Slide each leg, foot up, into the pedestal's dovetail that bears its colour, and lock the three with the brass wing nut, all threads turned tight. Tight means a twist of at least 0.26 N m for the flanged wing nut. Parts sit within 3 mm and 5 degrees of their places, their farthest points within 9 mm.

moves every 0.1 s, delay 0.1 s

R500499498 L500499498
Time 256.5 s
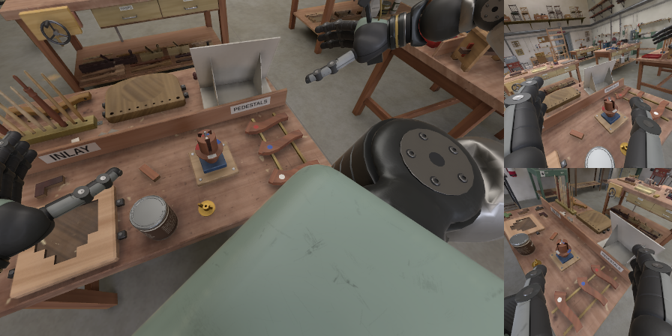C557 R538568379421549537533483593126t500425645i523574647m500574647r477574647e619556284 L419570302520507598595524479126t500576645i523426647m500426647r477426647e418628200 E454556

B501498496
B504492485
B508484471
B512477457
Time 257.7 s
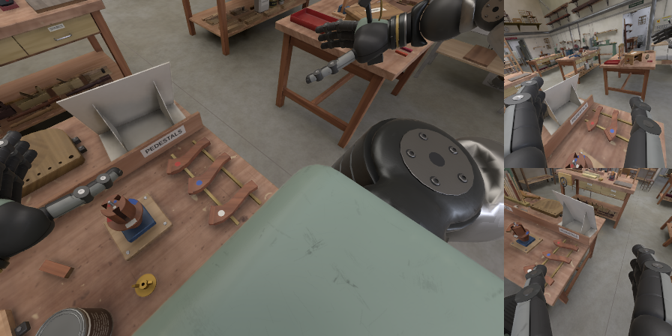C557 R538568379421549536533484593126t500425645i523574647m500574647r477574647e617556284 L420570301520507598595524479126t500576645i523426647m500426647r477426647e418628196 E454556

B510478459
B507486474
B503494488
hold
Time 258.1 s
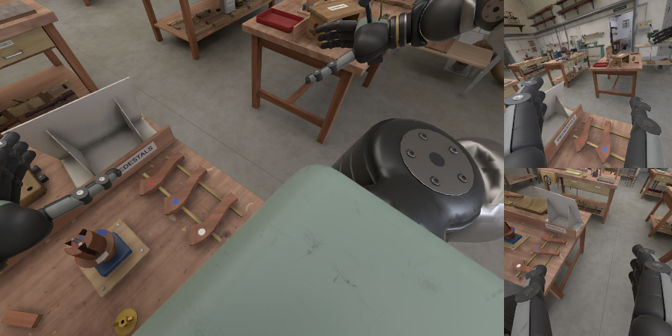C557 R538568379421549536533484593126t500425645i523574647m500574647r477574647e618556283 L419570301520507598595525479126t500576645i523426647m500426647r477426647e417628198 E454556

hold
hold
hold
hold
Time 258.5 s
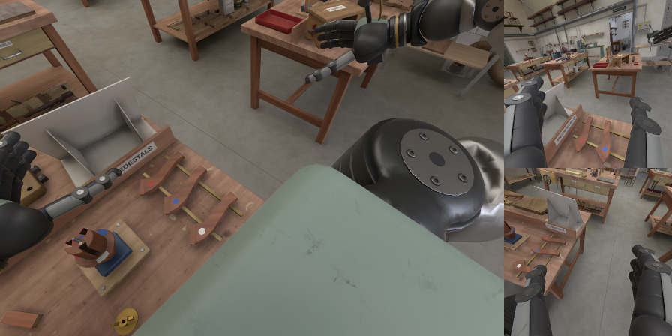C556 R538568379421549537533483593126t500425645i523574647m500574647r477574647e619556285 L419570302520507598595524479126t500576645i523426647m500426647r477426647e418628200 E454556

hold
hold
hold
hold
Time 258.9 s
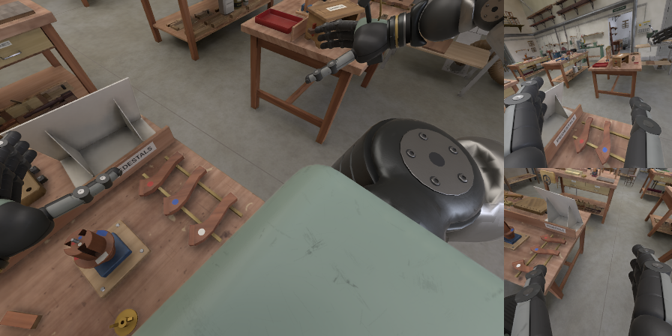C557 R538568379421549537533483593126t500425645i523574647m500574647r477574647e619556284 L419570302520507598595524479126t500576645i523426647m500426647r477426647e418628200 E454556

L501501499500501501500t500499500i500501500m500501500r500501500e498500496
L502503499501502503500t500495500i500505500m500505500r500505500e496499491
L503507499502505506500t500492500i500508500m500508500r500508500e496499484
L505511499503508510500t500490500i500510500m500510500r500510500e493497479
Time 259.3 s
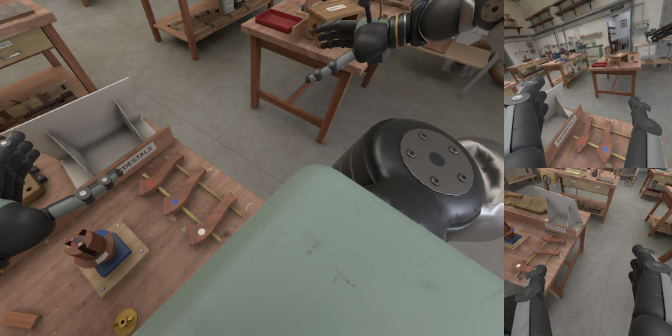C557 R538568379421549537533483593126t500425645i523574647m500574647r477574647e619556284 L420572302523507597592529476122t500571645i523431647m500431647r477431647e416628196 E454556

L506514500503510513500t500490500i500510500m500510500r500510500e491496479
L507516500503511514500t500491500i500510500m500510500r500510500e494497486
L508516500504511514500t500493500i500510500m500510500r500510500e497498493
L508516501504511514500t500494500i500511500m500511500r500511500
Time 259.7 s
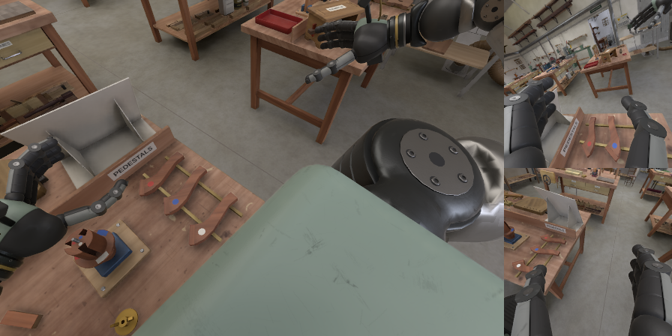C557 R538568379421549537533483593126t500425645i523574647m500574647r477574647e619556284 L424579302537508593580549464099t500560646i523444647m500444647r477444647e414627190 E454556

L507516501504511514500t500494500i500511500m500511500r500511500
L507516500503511514500t500493500i500511500m500511500r500511500e485492495
L507516500503511514500t500492499i500511500m500511500r500511500e479488492
L508516500503512515500t500491499i500512500m500512500r500512500e480489496
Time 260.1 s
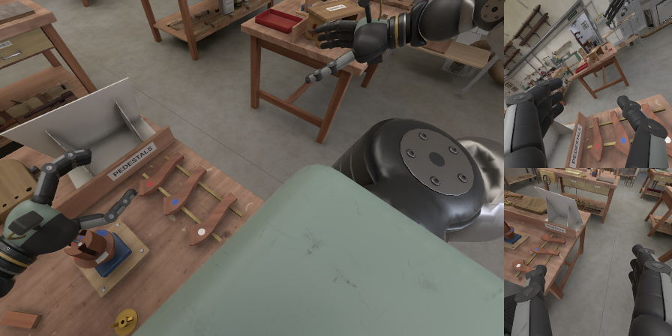C557 R538568379421549537533483593126t500425645i523574647m500574647r477574647e619556284 L427586303550512586560566455079t500554646i523457647m500457647r477457647e408624188 E454556

L508516500504512514500t500491500i500511500m500511500r500511500
L508516501504511514500t500490500i500505500m500505500r500505500e482489501
L508516501503511515500t500490500i500504500m500504500r500504500e477485499
L508515500503511515500t500490500e479486503
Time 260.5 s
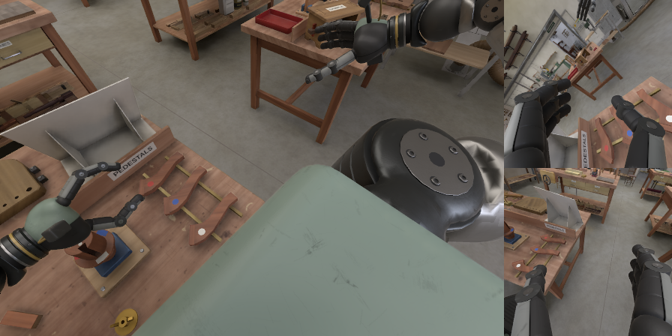C557 R538568379421549537533483593126t500425645i523574647m500574647r477574647e619556284 L431594304561520577536580451059t500543645i523466647m500466647r477466647e399619188 E454556

L507515500504511514500t500494500i500501500m500501500r500501500e483488506
L508515501504511514500t500492499i500506499m500506499r500506499e479484505
L508515501503511514500t500499500i500501500m500501500r500501500e481484507
L508515500503511514500t500497500e485487511
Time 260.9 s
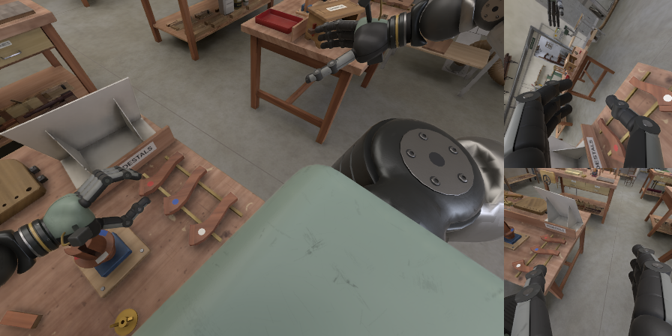C557 R538568379421549537533483593126t500425645i523574647m500574647r477574647e619556284 L435601305568529567509588453048t500536645i523470646m500470646r477470646e392612191 E454556

L508515500503511514500t500498500e483484510
L508516501503511515500i500499500m500499500r500499500e483483511
L508515501504511515500e485484513
L509515501504511514500e484482513
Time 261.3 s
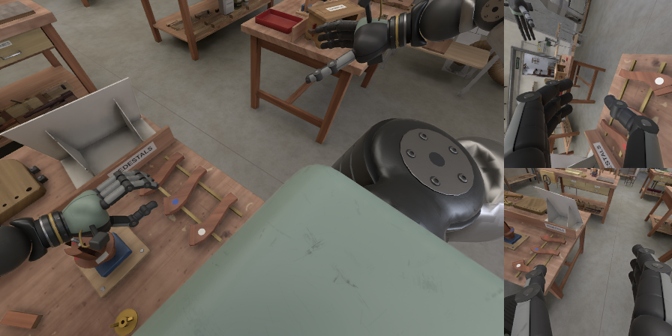C557 R538568379421549537533483593126t500425645i523574647m500574647r477574647e619556284 L439609305571541557482589459048t500534645i523468647m500468647r477468647e385606196 E454556

L508515501503511514500e487484515
L508515501503511514500e492488518
L509515501504511514500e490484517
L509515500504511515500e490483517
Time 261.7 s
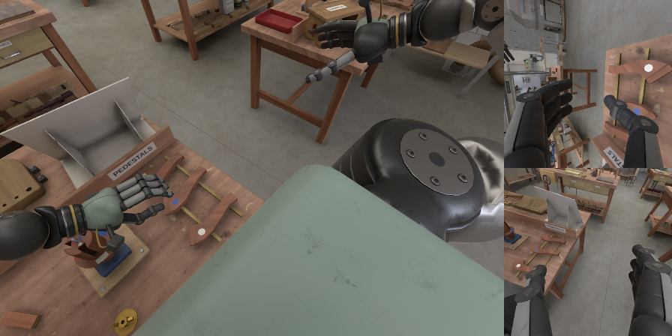C557 R538568379421549537533483593126t500425645i523574647m500574647r477574647e619556284 L443616306570553548457585469048t500534645i523468647m500468647r477468647e380599202 E454556

L509515500503511515500
L510515500503511515500e495487520
L509514501504511514500e493483519
L508515501504511514500e496486520
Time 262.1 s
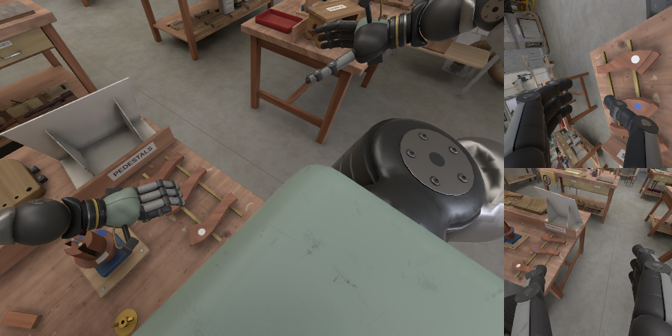C557 R538568379421549537533483593126t500425645i523574647m500574647r477574647e619556284 L447623306564565540435574483048t500534645i523468647m500468647r477468647e377593210 E454556

L509515501503511514500
L510515501503511515500
L510515501504511515500e499486522
L510515500504511515500e498484521
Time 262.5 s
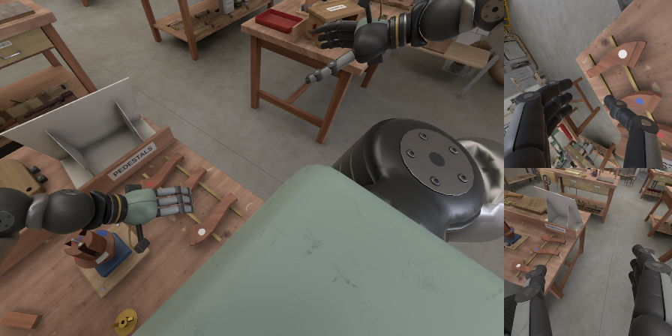C557 R538568379421549537533483593126t500425645i523574647m500574647r477574647e619556284 L451631307555576534419559499048t500534645i523468647m500468647r477468647e377588219 E454556

L509515500503511514500e502489522
L510515500503511514500e505493522
L510515500504511514500e504486524
L510515500504511515500e504484524
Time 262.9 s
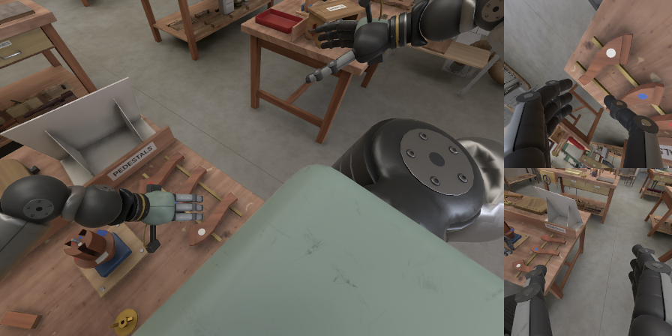C557 R538568379421549537533483593126t500425645i523574647m500574647r477574647e619556284 L455638307543585530410540517048t500534645i523468647m500468647r477468647e378583229 E454556

L509515501504511515500
L509516501503511514500
L510516500503511514500
L510515500504511514500e512490525
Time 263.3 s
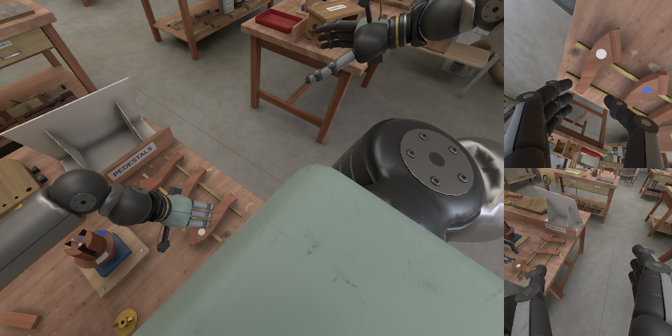C557 R538568379421549537533483593126t500425645i523574647m500574647r477574647e619556284 L459646308529591529408518535048t500534645i523468647m500468647r477468647e383580239 E454556

L509514500503510513500e510484525
L507512500503508512500e511488522
L505507499502505508500
L503504498501503504500
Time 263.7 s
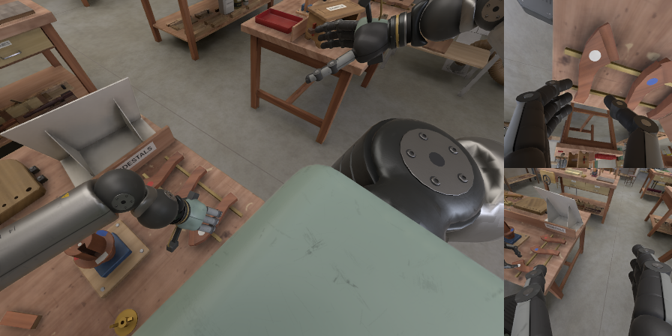C557 R538568379421549537533483593126t500425645i523574647m500574647r477574647e619556284 L462651308517594530412501547048t500534645i523468647m500468647r477468647e387576247 E454556

hold
hold
hold
hold
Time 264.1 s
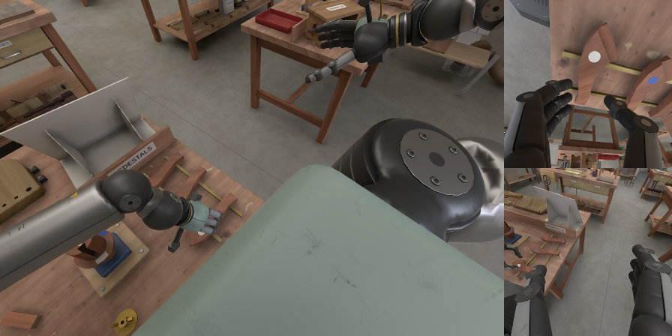C557 R538568379421549537533483593126t500425645i523574647m500574647r477574647e619556284 L462651308516594530412500548048t500534645i523468647m500468647r477468647e388576248 E454556

hold
L500499499
hold
L500498498
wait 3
L501505500
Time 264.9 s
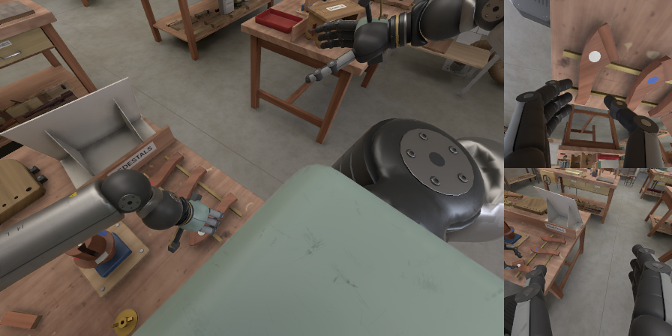C557 R538568379421549537533483593126t500425645i523574647m500574647r477574647e619556284 L462651308516594530412500548048t500534645i523468647m500468647r477468647e388576248 E454556

L503513502500501500500
L505526505
L508537508500501500500
L507537509
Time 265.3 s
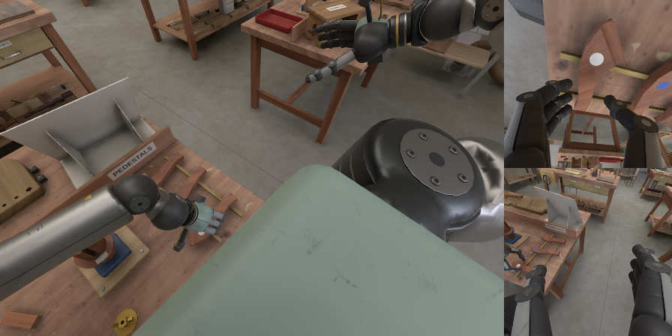C557 R538568379421549537533483593126t500425645i523574647m500574647r477574647e619556284 L464662311517594529413500549048t500534645i523468647m500468647r477468647e391582248 E454556

L506530507
L503518504
L501509501
L500502500
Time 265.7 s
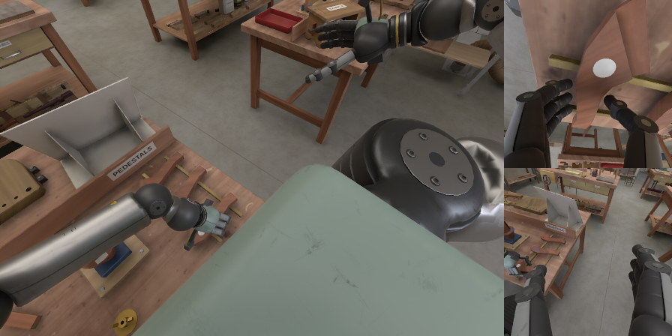C557 R538568379421549537533483593126t500425645i523574647m500574647r477574647e619556284 L466672314517594529413500549048t500534645i523468647m500468647r477468647e395587248 E454556

hold
hold
L501500499
L501501500
L501501500
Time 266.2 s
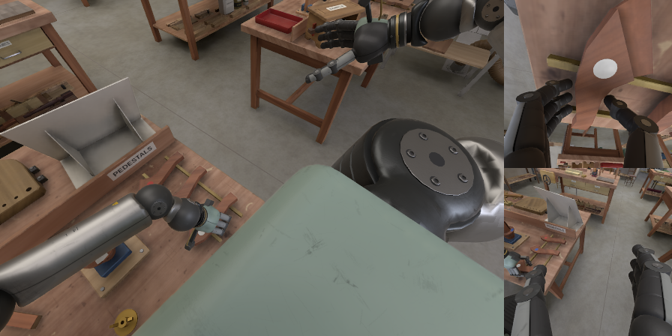C557 R538568379421549537533483593126t500425645i523574647m500574647r477574647e619556284 L466672314517594530413500549048t500534645i523468647m500468647r477468647e395587249 E454556

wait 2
Rt500501500i500499500m500499500r500499500 Lt500498500i500502500m500502500r500502500
Rt500505500i500495500m500495500r500495500 Lt500495500i500505500m500505500r500505500
Rt500508500i500492500m500492500r500492500 Li500505500m500505500r500505500
Rt500510500i500490500m500490500r500490500 Lt500495500i500505500m500505500r500505500
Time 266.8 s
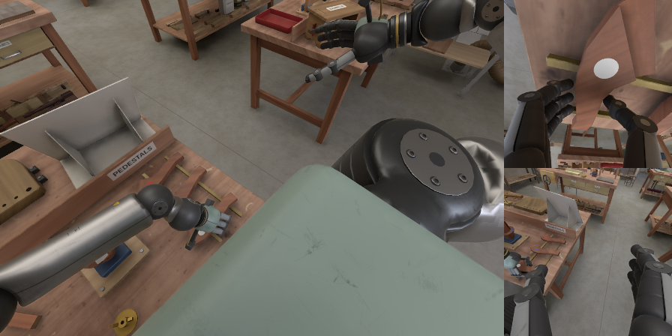C557 R538568379421549537533483593124t500428645i523570647m500570647r477570647e619556284 L466672314517594530413500549043t500532645i523471647m500471647r477471647e395587249 E454556

Rt500510500i500490500m500490500r500490500 Lt500495500i500505500m500505500r500505500
Rt500508500i500490500m500490500r500490500 Lt500495500i500505500m500505500r500505500
Rt500507499i500489499m500489499r500489499 Lt500495500i500505500m500505500r500505500
Rt500506499i500489499m500489499r500489499 Lt500499500i500506500m500506500r500506500
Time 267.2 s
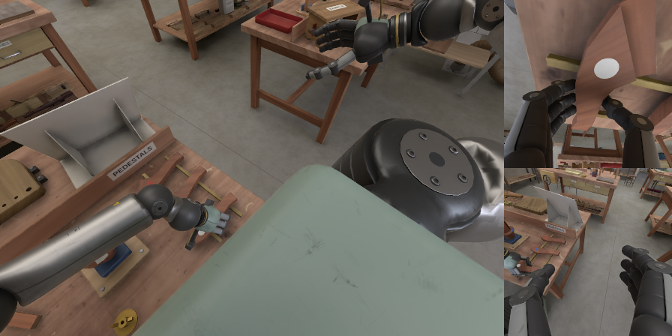C557 R538568379421549537533483593098t500440646i523556647m500556647r477556647e619556284 L466672314517594530413500549033t500527645i523476647m500477647r477477647e395587249 E454556

Rt500506500i500489500m500489500r500489500 Lt500493498i500503499m500503499r500503499
Rt500507499i500490500m500490500r500490500 Lt500480493i500509497m500509497r500509497
Rt500508499i500489500m500489500r500489500 Lt500468486i500514495m500514495r500514495
Rt500510500i500489500m500489500r500489500 Lt500466484i500517494m500517494r500517494
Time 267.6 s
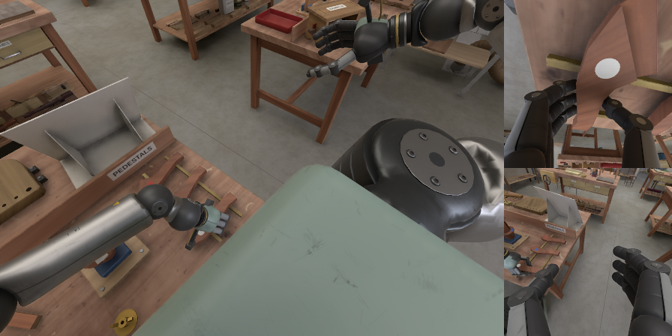C557 R538568379421549537533483593078t500447645i523543646m500543646r477543646e619556284 L466672314517594530413500549029t500525645i523478647m500478647r477478647e395587249 E454556

Rt500510500i500489500m500489500r500489500 Li500518493m500518493r500518493
Rt500510500i500495500m500495500r500495500 Li500519493
Rt500510500i500496500m500496500r500496500
Rt500510500 Lr500518494
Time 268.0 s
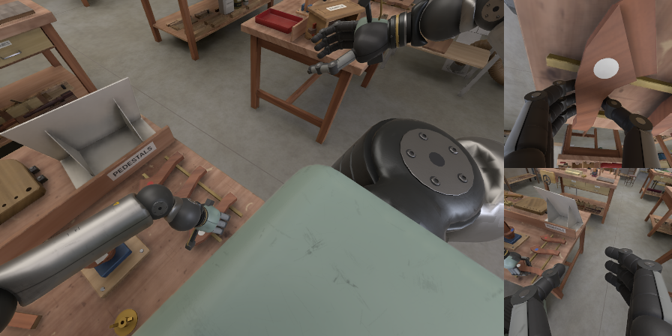C557 R538568379421549537533483593059t500458645i523534646m500534646r477534646e619556284 L466672314517594530413500549029t500525644i523478647m500478647r477478646e395587249 E454556

Rt500503500i500498500m500498500r500498500
Rt500513498i500492499m500492499r500492499
Rt500502500i500499500m500499500r500499500
Rt500502500i500499500m500499500r500499500
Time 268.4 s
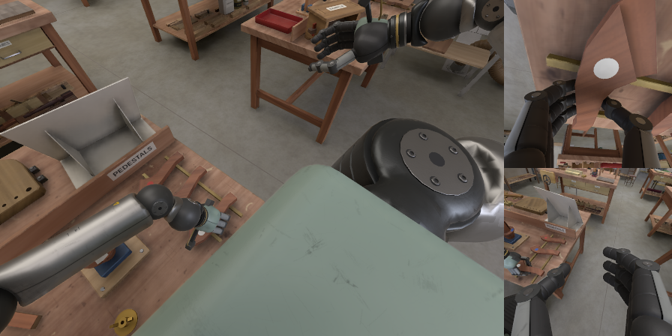C557 R538568379421549537533483593044t500467644i523529646m500529646r477529646e619556284 L466672314517594530413500549029t500525644i523478647m500478647r477478647e395587249 E454556

R499499498t500500501i500503501m500503501r500503501 L500498498
R496501500500499499500i500502500m500502500r500502500 L500495498
R491504502500497499500 L500489499
R479511506499494497500i500501500m500501500r500501500 L498477498502501500500
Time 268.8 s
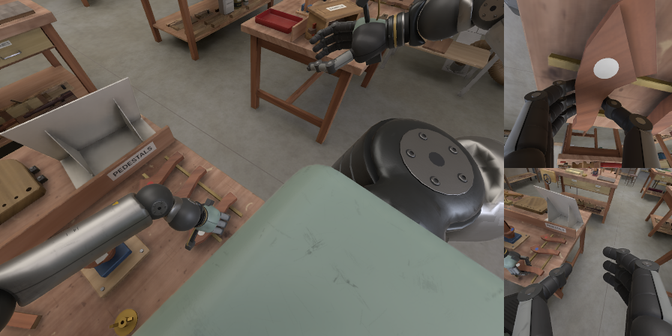C557 R536569380421550535531483594047t500466645i523531646m500531646r477531646e619555286 L466670314517594530413500549029t500525644i523478647m500478647r477478647e395586249 E454556

R467518510498491495500 L495466495504502499500
R458523511498489493500 L488461490508503498500
R455525510499489492500 L482460486512505496500
R453526507499489491500 L479461481515506495500
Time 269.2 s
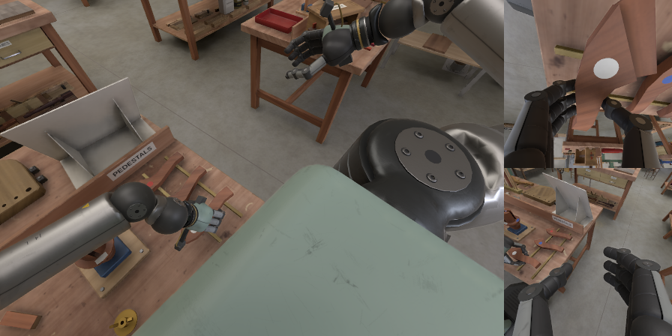C557 R519579385421558521514484598048t500467645i523532647m500532647r477532647e614550305 L461654310522589540415497553029t500525644i523478647m500478647r477478647e384581239 E454556

R454527505499489491500 L477464480516506495500
R455528504499489491500 L477466480517507495500e470493435
R455528503500488490500 L477468480517507495500
R455528501500488490500 L477471480516507495500
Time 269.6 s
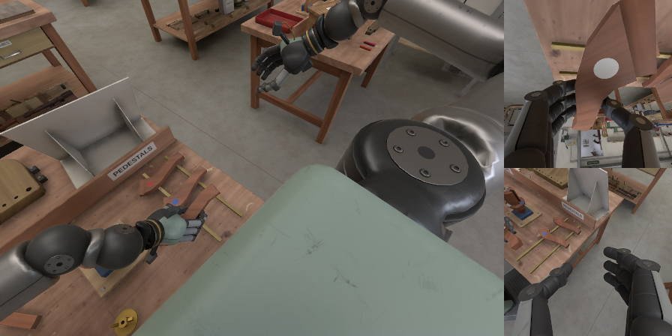C557 R499592388428569506494485599048t500467645i523532647m500532647r477532647e603546329 L452639303533575557420490559029t500525644i523478647m500478647r477478647e370578212 E454556

R454529499500489490500 L477472481517507495500
R454529497501489489500 L476473481517507495500
R454529495502488489500 L476475480517507495500
R455529493502487489500 L476477481517507495500
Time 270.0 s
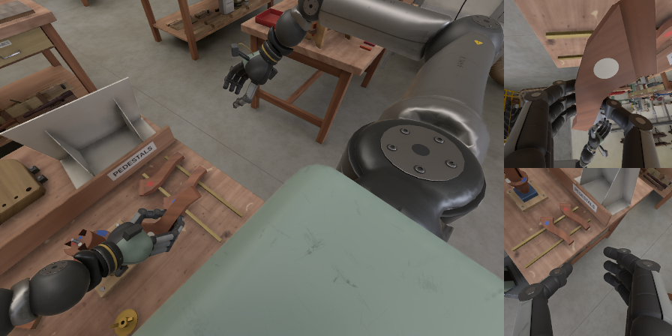C557 R481604388439579495477487596048t500467645i523532647m500532647r477532647e589547344 L443628297544558568425482563029t500525644i523478647m500478647r477478647e368576189 E454556

R455529492503487489500e441503532 L477479481517506495500
R455530491504487489500e438501529 L477481481517506495500
R455529489504487489500 L476484481517507495500
R456530487505486488500 L477486481517507495500
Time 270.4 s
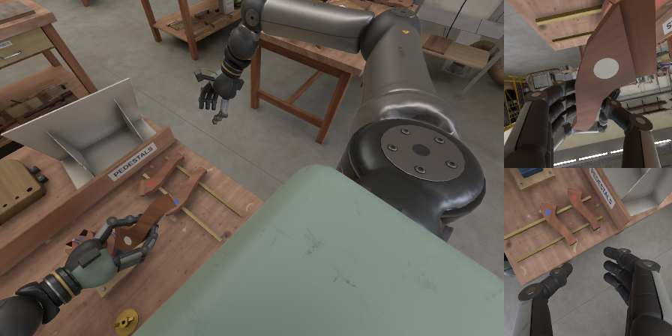C557 R462619385454588488456490589048t500467645i523532647m500532647r477532647e564549359 L433620289554536576429472564029t500525644i523478647m500478647r477478647e371571166 E454556

R456530485505485488500 L477487481518507495500
R458527484506486489500 L478490482517507495500
R459526484506486490500e430501499 L478491483516507495500
R460526483507485490500e428497493 L479492482517507495500
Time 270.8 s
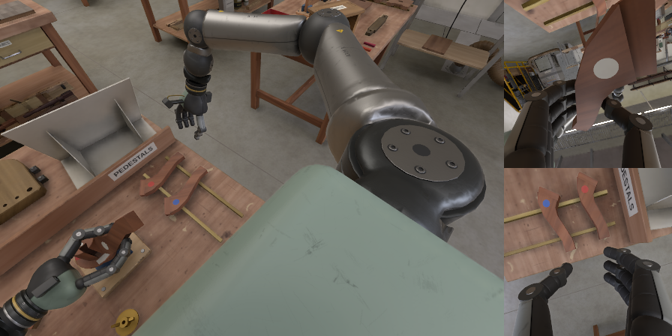C557 R443632379474596486436493576048t500467645i523532647m500532647r477532647e534551364 L423614282564511576432461563029t500525644i523478647m500478647r477478647e375569156 E454556

R460524482507485491500e428493487 L479494482517507495500
R461523481508485491500 L479495483517507494500
R463522481508485492500 L479496484517507495500
R465521480508485493500 L481497485515506495500
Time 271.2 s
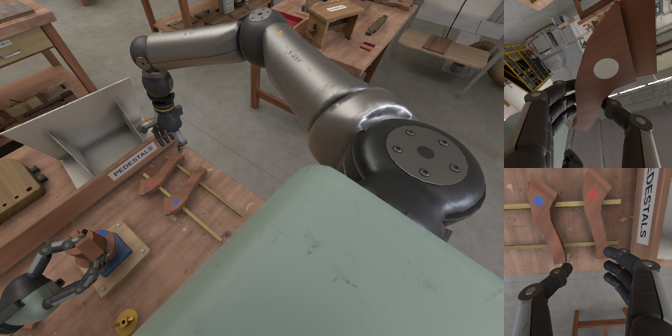C557 R424644371493599493417498556048t500467645i523532647m500532647r477532647e496550356 L411611274572484568435450557029t500525644i523478647m500478647r477478647e376573157 E454556

R471516483507487494500 L485497487513505496500
R481510487505491496500 L491498491509504498500
R491505493503495498500 L496498495505502499500
hold
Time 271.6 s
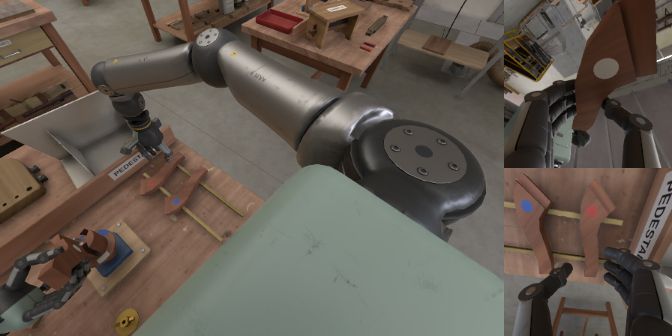C557 R415650366500600500410500544048t500467645i523532647m500532647r477532647e483552348 L406610270574472561436445554029t500525644i523478647m500478646r477478647e377577159 E454556

R502500500
hold
hold
hold
